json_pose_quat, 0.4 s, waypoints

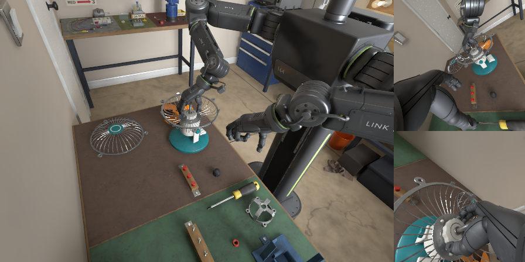R 449 -146 145, -2 2 -100, 98 -17 -2, 43, tips 13 12 104, 20 67 105, 5 68 105, -9 35 47, -18 35 43. L 431 150 258, 0 0 -100, -50 87 0, 66, tips 13 0 105, 20 -78 106, 5 -78 105, -8 -34 56, -18 -33 50. Base. Camera 740 428 651, -36 -64 -68, -89 44 6
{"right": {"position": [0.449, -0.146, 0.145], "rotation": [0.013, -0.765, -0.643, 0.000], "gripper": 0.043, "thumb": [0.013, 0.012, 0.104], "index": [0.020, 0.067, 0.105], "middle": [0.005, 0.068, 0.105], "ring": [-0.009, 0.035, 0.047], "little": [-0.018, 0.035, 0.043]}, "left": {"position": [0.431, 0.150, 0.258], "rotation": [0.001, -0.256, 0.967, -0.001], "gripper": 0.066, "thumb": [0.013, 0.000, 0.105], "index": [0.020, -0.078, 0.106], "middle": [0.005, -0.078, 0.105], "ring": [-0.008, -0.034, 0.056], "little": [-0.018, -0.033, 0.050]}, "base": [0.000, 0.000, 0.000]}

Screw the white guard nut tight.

{"right": {"position": [0.448, -0.147, 0.145], "rotation": [0.000, -0.982, -0.191, 0.003], "gripper": 0.028, "thumb": [0.016, 0.033, 0.100], "index": [0.019, 0.054, 0.103], "middle": [0.005, 0.052, 0.101], "ring": [-0.009, 0.036, 0.047], "little": [-0.018, 0.034, 0.043]}, "left": {"position": [0.430, 0.152, 0.258], "rotation": [0.001, -0.256, 0.967, -0.002], "thumb": [0.013, -0.001, 0.105]}}
